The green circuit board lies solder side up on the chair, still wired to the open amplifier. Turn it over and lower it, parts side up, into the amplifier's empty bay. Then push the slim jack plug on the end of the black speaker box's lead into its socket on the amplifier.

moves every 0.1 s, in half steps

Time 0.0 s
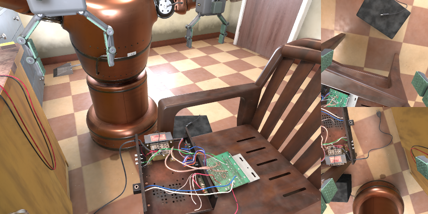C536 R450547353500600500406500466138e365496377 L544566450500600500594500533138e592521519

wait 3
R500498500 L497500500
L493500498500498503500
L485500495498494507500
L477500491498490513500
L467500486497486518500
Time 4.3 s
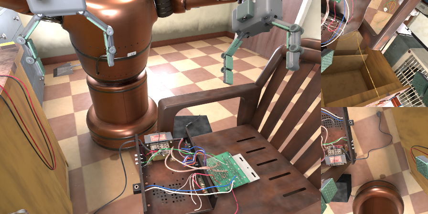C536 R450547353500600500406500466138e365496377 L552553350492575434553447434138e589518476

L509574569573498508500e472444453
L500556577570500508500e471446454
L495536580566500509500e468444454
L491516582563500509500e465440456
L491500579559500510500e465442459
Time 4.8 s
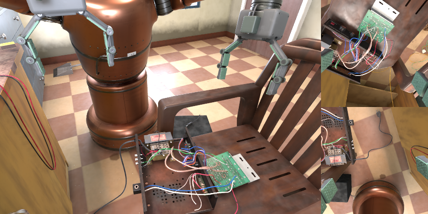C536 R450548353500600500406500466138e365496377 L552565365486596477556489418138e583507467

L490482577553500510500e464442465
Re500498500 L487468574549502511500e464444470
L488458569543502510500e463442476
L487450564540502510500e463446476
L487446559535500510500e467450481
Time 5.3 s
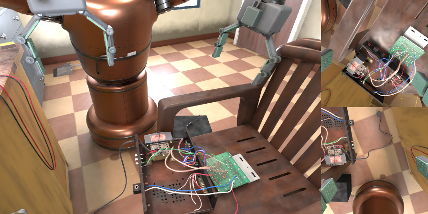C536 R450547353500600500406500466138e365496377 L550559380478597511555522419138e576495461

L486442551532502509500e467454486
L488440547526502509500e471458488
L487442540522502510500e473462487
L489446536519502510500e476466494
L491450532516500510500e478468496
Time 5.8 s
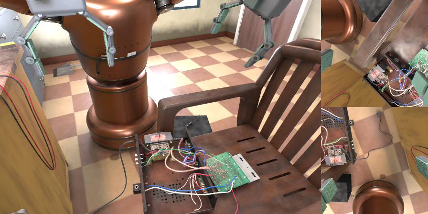C536 R450548353500600500406500466138e365496377 L547548390471591529551541425138e570486460

L491454526514502507500e480474496
L493462522511502506500e483478496
L495470515e487482498
L496478514505500503500e493488501
L497484508504500502500e493492498
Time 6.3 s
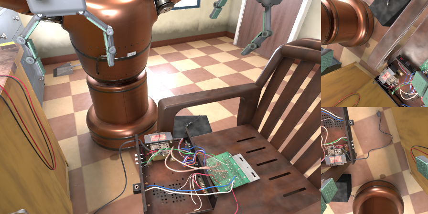C536 R450547353500600500406500466138e365496377 L546540394467587536549548427138e567481460

hold
hold
hold
hold
hold
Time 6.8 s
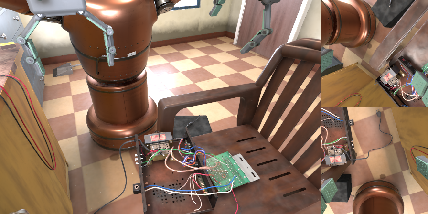C536 R450547353500600500406500466138e365496377 L546539395467587537549549428138e567481459

R500502503498500501460 L500504497
R506514516493496504460 L504524489496502498500
R512530532487492506460 L507548478492504497500
R519550550478486511460 L512576465488508495500
R524564561472482514460 L515594456485510492500e502526477
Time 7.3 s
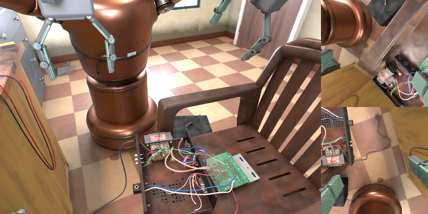C536 R451552357497600494407495463115e366496377 L547545391469588535548546425138e567483458

R529574573468478517460 L517610446481512490500e501530470
R534578576463478519460 L518620442480512489500e500534466
R543576571463476519460 L520626438478514490500e501540470
R552570561463476519460 L520630438477514488500e501542467
R566562546463474519460 L522630436477514488500e501546467
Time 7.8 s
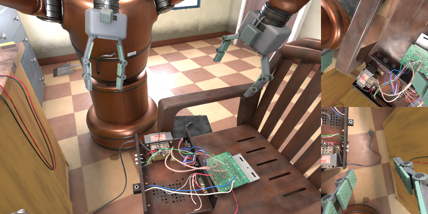C536 R459567372487593467416472453070e380497374 L551570379478594525543533416138e567491450

R577552534462474517460e638512497 L520630438477512488500e501548465
R588542519461474516500e645502509 L520630438477512488500e497554466
R597534506462472514500e647484529 L519628436477512488500e496554464
R607526498462472514500e646486538 L519626436477514488500e491558462
R613524490462472514500e643494546 L520626438477514488500e491560462
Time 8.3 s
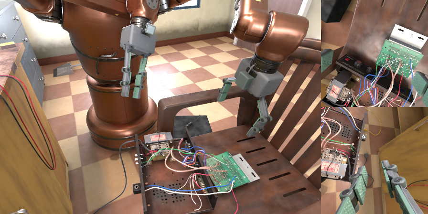C536 R477576376486578440431448450030e411497377 L555597366488598513536516408138e566502442

R616522485462472514500e642488560 L520622441478512490500e490558467
R618518483462472514500e633494565 L517608446479510491500
R616516485462472514500e623506566 L515590453482508492500
R616518485462472514500e614528562 L513574463485508492500
R609518485464472513500e598538555 L508550475
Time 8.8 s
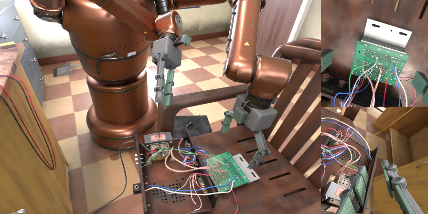C536 R502581373492557419447428455030e439498391 L559620355495600501530503405138e563514435

R602516486466474513500e585540553
R583510489472478511500e565532545
R566508491478482508500e551526538
R542506493
R520502496493494501500
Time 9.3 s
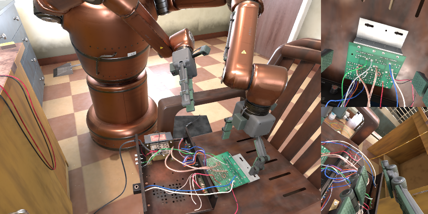C536 R519584371501540408459416463030e453505400 L559623354496600499529500404138e563516434

hold
hold
R500500500
hold
L500506500
L500518497
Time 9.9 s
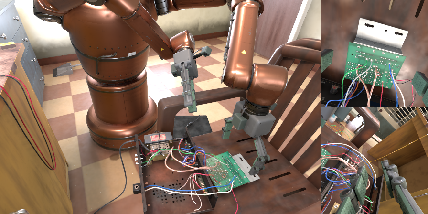C536 R520584371502539408459416464030e454505401 L559623354496600499529500404138e563516434

L502536496
L503550495501500502500
L503556495
L500558494
L497556497
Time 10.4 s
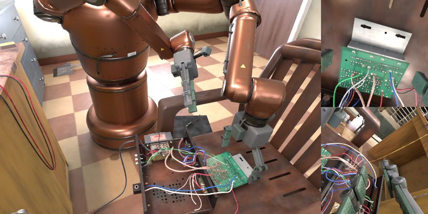C536 R520584371502539408459416464030e454505401 L560633353495600500529501404138e562524432

L499550498500500500500
L497540500e488524489
L497530500
L498520501
L498512501
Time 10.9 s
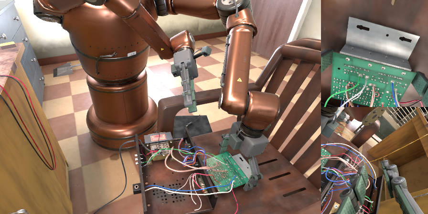C536 R520584371502539408459416464030e454505401 L559641353495600500529501404138e560529430

hold
L500500500
L500498500500500500477
hold
hold
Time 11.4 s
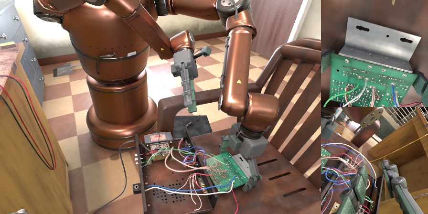C536 R520584371502539408459416464030e454505401 L559642353495600500529501404132e559530430

hold
hold
hold
hold
hold
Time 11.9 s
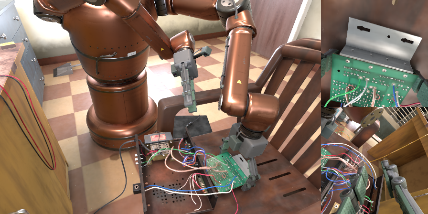C536 R520584371502539408459416464030e454505401 L559642353495600500529502404126e559530430

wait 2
L498480501500500497500
L497460503503500495500
L495434504503500492500
L491418505508502491500e493442501
L487404506509502489500e487434498
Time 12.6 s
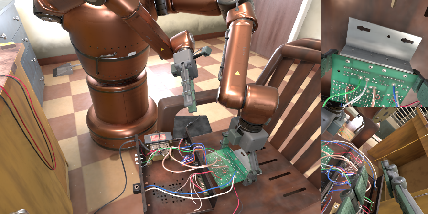C536 R520584371502539408459416464030e454505401 L559634353499600502529502404126e560524430

L483394504512502487500e478434493
L473386502517504483500e463438484
R500498503 L460382500520506480500e445442473
R505498509500502497500 L446384496526508475500e421452457
R512496516501502492500 L435388492529510472500e402464447
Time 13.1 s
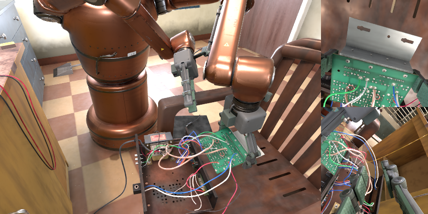C536 R520584371501539408459416464030e454505401 L553611353511598514526510404126e552510427

R517494525501504489500 L431394491532512473500e389478445
R519492528500506487500 L434404491530512474500
R519494528500506487500 L444420493526510478500
R518494527501506489500 L455438494520506483500
L470460496512504490500
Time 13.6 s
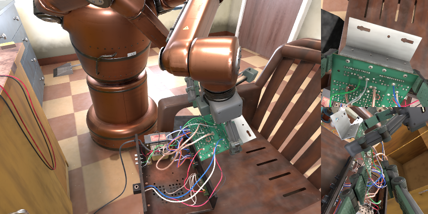C536 R524583377501539408451420465030e457507404 L541593351530590531522525406126e531508416

hold
R501498502499500498500
hold
hold
hold
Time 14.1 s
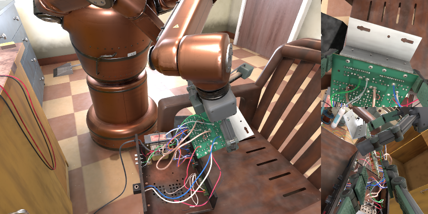C536 R525583377501539408449421465030e457507404 L539590351532589533522527406126e528509415

hold
hold
R500498503
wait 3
R499504490499500498500
R499510480
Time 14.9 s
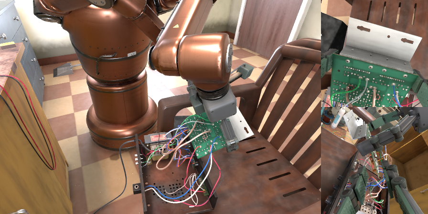C536 R525583377502539408449421466030e457507404 L539590351532589533522527406126e528509415

R498516464497502497500
R499518459497502497500
R499518459
R500516463499500498500
R499510469e493504492
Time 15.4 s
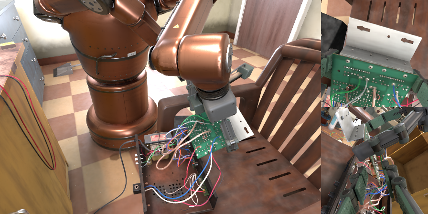C536 R525587369501538407447421467030e456511401 L539590351532589533522527406126e528509415

R499508474e496502495
R500506484
hold
hold
R498498501500500500471
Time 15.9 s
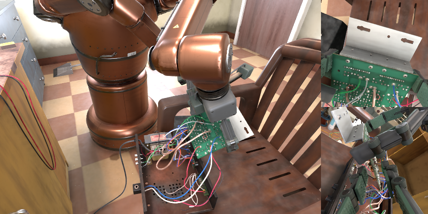C536 R525588366501538407447422467030e456512401 L539590351532589533522527406126e528509415

hold
hold
hold
hold
hold
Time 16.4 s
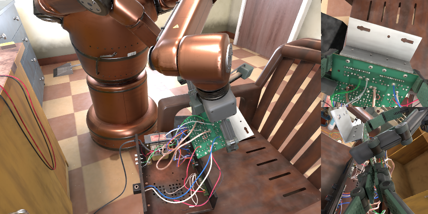C536 R525588366501538407448421467003e456511401 L539590351533589533522527406126e528509415

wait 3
L500498500500500503500
hold
hold
R500498500499500498500
hold
hold
L498498501
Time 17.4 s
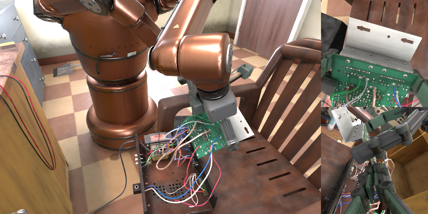C536 R525588366501538407448421467003e456511401 L539590351532589533522527406126e528509415

L498498501500500500512
hold
hold
R498498501
hold
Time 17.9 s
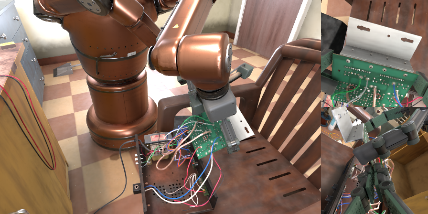C536 R525588366501538407447422467003e456511401 L539590351532589533522527406138e528509415

hold
R498496501500502494500 L500494500498500504500
R496492498502504487500 L500484497496498511500
R492488497506508476500 L498472494494496518500
R488484495507510468500 L494462490494494526500
R485484495509512461500 L488456486492492531500
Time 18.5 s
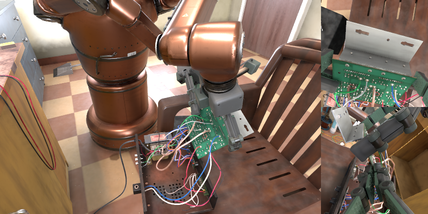C536 R524587366503540409438429467003e453511398 L539587350524592531521526406138e531507417

R483482493507512457500e461490467 L484454485492492533500
R483482493509514455500e457490466 L478454484492492533500
R482484494511514454500e457494466 L474456485492492536500
R482486494511514454500e456500464 L470458484492490536500
R479488494511514454500e452504462 L467462483492490536500
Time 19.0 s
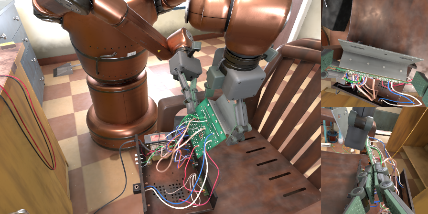C536 R520584364508546411416455469003e444510390 L534578346499597526520526406138e535506419

R478488493509514455500e450506464 L462464483492490533500
R476490494509514455500e447508463 L457468484492490533500
R476492494509512455500e449512465 L456472485492490536500
R478494496509512452500e449516465 L456478485492488536500
R478496496509512452500e447518466 L454482487492488536500
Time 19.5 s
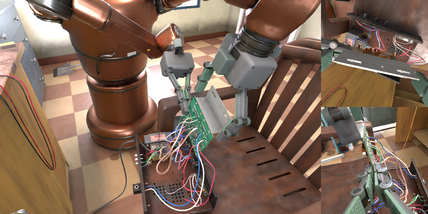C536 R516582363516549414404488475003e433512382 L526572343473594519521525406138e537506420

R478496496509514452500 L451486486492488536500
R478496496509514455500 L450490488492490536500
R476498497511514454500 L451494489492490536500
R476502497511512454500e448532473 L452500491492490536500e546528516
R476502497511512454500e449532475 L454502492492488536500e555538521
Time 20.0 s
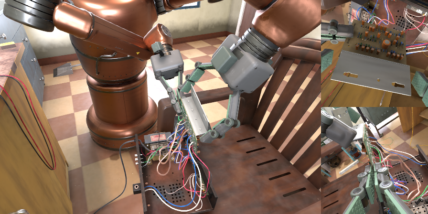C536 R511582362525549416404523485003e423518376 L516570340449585511522525406138e544509422

R477504498509512455500e453534480 L455504494492488536500e559546523
R480506499509512455500e456540480 L459508496493488535500e558554524
R483506499507512459500e457550481 L463510497493490532500e552554524
R484506500507510465500e459564483 L469510498494490529500e545550522
R487504500505508475500e467560489 L479506500494492521500e536538517
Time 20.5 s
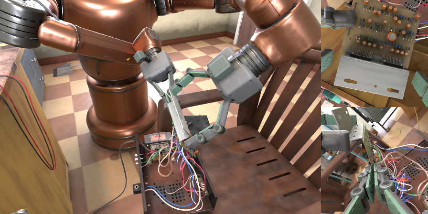C536 R507583361532546417414551495003e413527372 L507572339429571501523525406138e555519427

R493502501503504485500 L487504500496496514500e519524510
hold
hold
hold
hold
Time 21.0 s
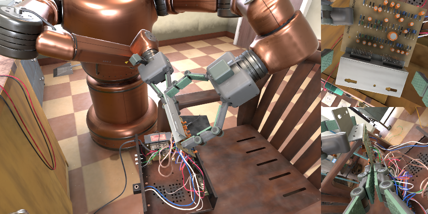C536 R506583361534545417418557497003e411532371 L506572339425566499524525406138e558522428

hold
R498498501499500498500 L497496500
L496494498500500500460
L496494498500500500460
R500498500 L497496500500500500460
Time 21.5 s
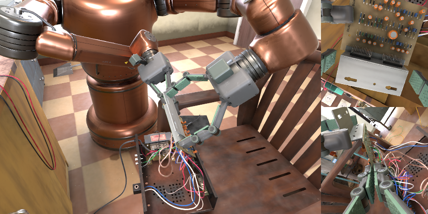C536 R506583361534544417418558497003e411532371 L505572338425566499524525406127e557522428

L498498501500500500465
hold
hold
hold
hold
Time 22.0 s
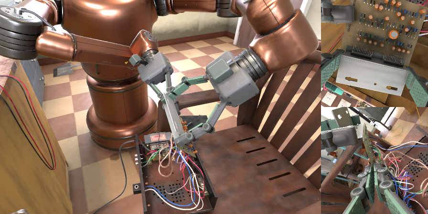C536 R506584361534544417418558497003e411532371 L505572338425566499523525406109e557522428

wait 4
L498498501
hold
hold
R500498500500500500524
hold
hold
hold
L498498501
hold
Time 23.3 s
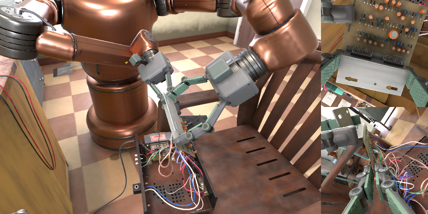C536 R506583361534544417418558497010e411532371 L505572338425566499523525406109e557522428

hold
hold
hold
hold
R495496510
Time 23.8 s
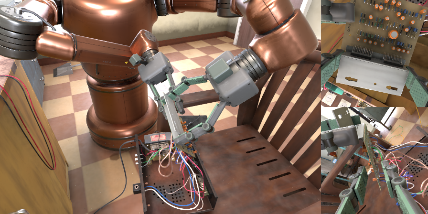C536 R506583361534544417418558497030e411532371 L505572338425566499524525406109e557522428

R491488523
R486482541498500501500
R482482555496498501500e518494506
R484494558491498505500 L497504500499500496500
R492512549484496509500 L490518498498502489500
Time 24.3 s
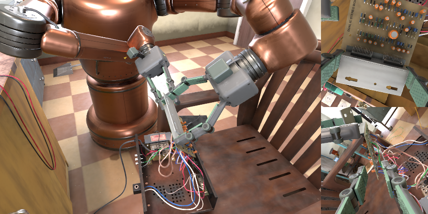C536 R503581370534542416418556495030e413531371 L505572338426567499524525406109e557522428

R500528537481494509500 L485534495496504480500
R504532526481494509500 L478548493494506471500
R503526516487496506500 L475558492494506466500
R502514509 L471564491493508461500e469482482
Re510498505 L468570491493508458500e462482477
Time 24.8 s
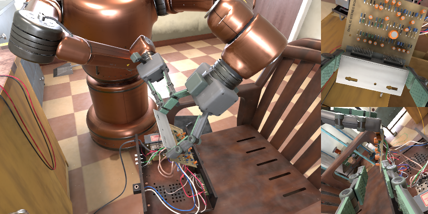C536 R504586374535535413415551486030e419535374 L500583337442581499524516404109e553521426

R498502501498500501500 L467572489492508457500e457484474
L467570489490508458500e455486475
L472564489490508461500
L474556491493506467500
L479546494494506471500
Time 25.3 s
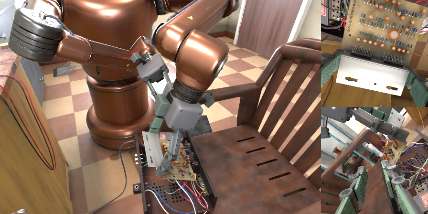C536 R504587375535535413415551486030e420534374 L494597334467594497521504402109e544518420

R501498502 L485532495496504480500
L492518497498502489500
hold
hold
hold
L498512504497500500500
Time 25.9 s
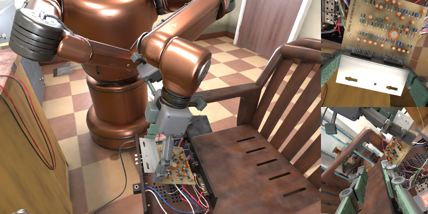C536 R504586375535535413415551486030e420534374 L493601334473596496520502402109e540518418

L500526506496502498500
L499546508496502498500
L499558508494502500500e510518502
L498566507
L501568504
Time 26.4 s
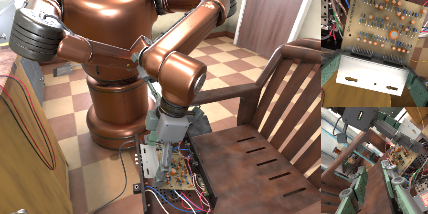C536 R504586375535535413415551486030e420534374 L492610335474596494519499402109e542521419

L505564503499500496500
L513560502499500493500
L518550503501500486500
L520542504504500480500
L517540504506500474500
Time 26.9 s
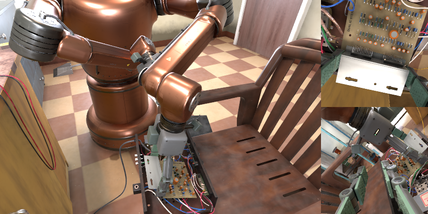C536 R504586375535535413415551486030e420534374 L495622335480598494519498402109e540527417

L511538504505500469500e446500478
L506534500504500468500e438500474
L501534502505500466500
L499532498505500466500
L497534500505500466500
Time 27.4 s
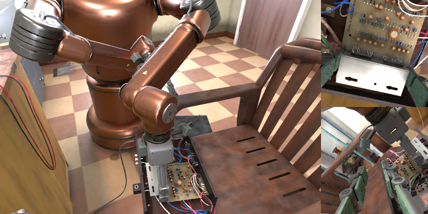C536 R504586375535535413415551486030e420535374 L496629336503600499518499402109e527529412

L497534500504500468500
L494532500504500470500
L493524498502500477500
L489522499501502489500
L486518499
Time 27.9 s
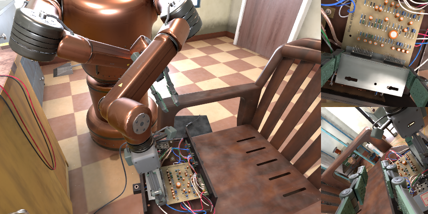C536 R504586375535535413415551486030e420535374 L494632335521598503519499402109e513533409

L487516500500502503500
L489514502
hold
hold
hold
L493514504500502503517
